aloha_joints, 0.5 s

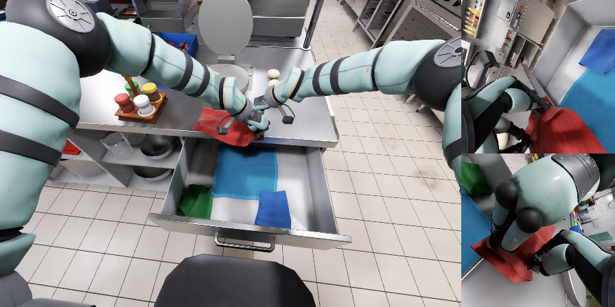R joints 111 31 -127 67 -4 27 79, 625 -18 877, 27 2 -96, 9 100 4, 0, tips 12 31 105, 16 42 105, 5 34 103. L joints 118 29 -127 83 -11 17 92, 551 -32 879, 26 1 -97, 3 100 2, 0, tips 11 -50 101, 21 -38 104, 3 -34 103. Torso joints 215. Base. Head 6 46. Camera 156 8 1326, 57 7 -82, 10 -100 -2
[2.053, 0.504, -2.210, 1.445, -0.197, 0.299, 1.598, 0.00, 0.011, -0.050, 0.101, 0.021, -0.038, 0.104, 0.003, -0.034, 0.103, 1.942, 0.539, -2.219, 1.178, -0.064, 0.468, 1.374, 0.00, 0.012, 0.031, 0.105, 0.016, 0.042, 0.105, 0.005, 0.034, 0.103, 0.215, 0.000, 0.000, 0.000, 0.098, 0.799]

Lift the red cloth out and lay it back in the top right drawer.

[2.064, 0.511, -2.214, 1.480, -0.190, 0.275, 1.609, 0.00, 0.015, -0.060, 0.096, 0.016, -0.030, 0.100, 0.004, -0.032, 0.102, 1.953, 0.550, -2.220, 1.218, -0.058, 0.442, 1.384, 0.00, 0.015, 0.053, 0.096, 0.016, 0.028, 0.100, 0.005, 0.032, 0.102, 0.215, 0.000, 0.000, 0.000, 0.100, 0.799]
